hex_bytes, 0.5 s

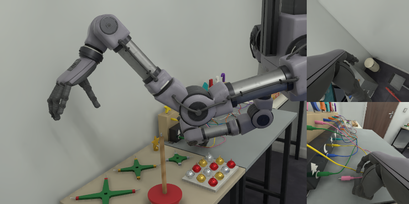R 164 788 1532, -22 89 39, 88 1 47, 6, tips 15 32 108, 22 62 110, 5 44 74, -11 40 66, -27 38 59. L -228 309 843, 6 99 -9, 86 -1 51, 96, tips 15 12 123, 26 -105 124, 5 -106 125, -16 -106 122, -40 -102 103. Base. Camera 806, -2 34 94, 100 6 0

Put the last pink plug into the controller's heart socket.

83B8019108398147A7EFE800800800800800800800800800800800800800800800800800800800800800000800800800800800800800800800800800800800800800800800800
